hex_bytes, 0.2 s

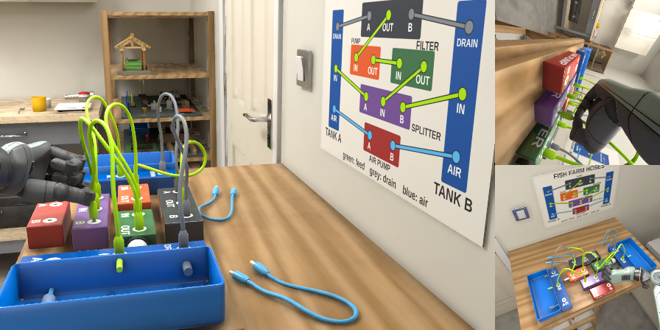R -248 266 833, 87 37 32, -33 -4 94, 0, tips 22 46 129, 25 63 132, 8 54 76, -14 52 68. Base. Camera 371, 0 25 97, 100 0 0

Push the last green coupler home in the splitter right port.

87F7FA8327E3811802FF7800800800800800800800800800800800800800800800
